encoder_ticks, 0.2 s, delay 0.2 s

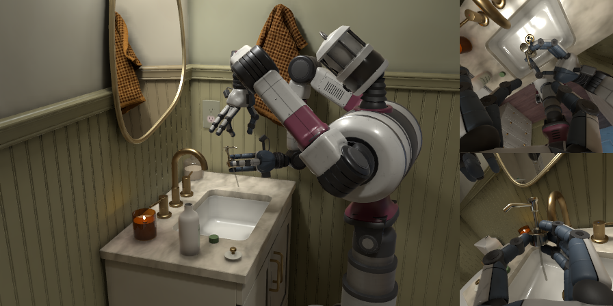R joints 128 5 6 129 -43 89 99, 544 -64 325, 73 69 0, 65 -69 -31, 25, tips 0 -19 144, 23 14 144, 0 24 147, -23 13 144. L joints 136 -4 62 69 -40 -84 121, 514 -65 447, 0 2 -100, -47 -88 -1, 49, tips 0 35 145, 23 -102 129, 0 -33 147, -23 -102 129. Torso joints 218. Camera -231 1289 851, 48 -82 -30, -86 -50 0
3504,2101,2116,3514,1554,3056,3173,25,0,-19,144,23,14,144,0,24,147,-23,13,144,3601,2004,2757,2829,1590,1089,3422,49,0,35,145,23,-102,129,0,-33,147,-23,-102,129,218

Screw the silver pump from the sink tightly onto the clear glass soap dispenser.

3441,2169,2056,3433,1276,3183,3037,10,0,-9,140,23,12,144,0,7,142,-23,12,144,3591,1983,2764,2801,1591,1091,3402,49,0,35,145,23,-103,129,0,-33,146,-23,-103,129,217
